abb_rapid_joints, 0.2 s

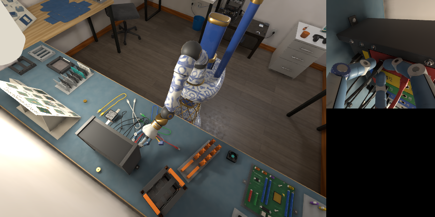R joints 7 41 6 103 45 -28 -5, 724 -104 129, 78 -33 -53, 25 -62 75, 17, tips 0 -18 147, 12 7 145, -16 9 147. Torso joints 515. Base. Camera 915 93 953, -49 -18 -85, -44 89 7
MoveAbsJ [7.0,41.4,5.9,102.5,44.7,-28.0,-5.3], vmax, fine, tool0;
g_MoveTo 17.2;
Set_thumb [0.0,-17.7,146.6];
Set_index [12.0,6.9,145.3];
Set_middle [-15.6,9.4,147.0];
Set_torso [514.7];
Set_base [0.0,0.0,0.0];

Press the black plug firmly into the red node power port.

MoveAbsJ [6.6,41.6,5.4,101.8,45.9,-27.4,-6.3], vmax, fine, tool0;
g_MoveTo 10.6;
Set_thumb [0.0,-12.6,146.6];
Set_index [10.4,5.9,146.8];
Set_middle [-13.1,7.9,146.5];
Set_base [0.1,-0.1,0.0];
